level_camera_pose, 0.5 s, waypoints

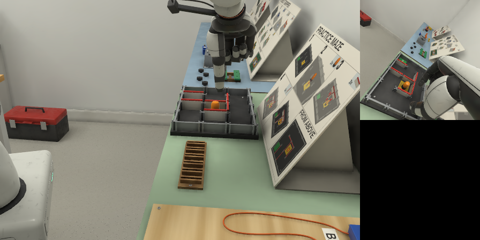R 105 291 903, 4 100 9, 18 -9 98, 30, tips 21 32 177, 21 103 178, 9 62 101, -14 59 90, -30 55 82. Camera 442, 0 41 91, 100 -1 0
R526573476504600509518491598030t500500500i500500500m500500500r500500500l500500500

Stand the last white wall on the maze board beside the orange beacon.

R525566471503600508518492598030t500499500i500499500m500500504r500498503l500500501
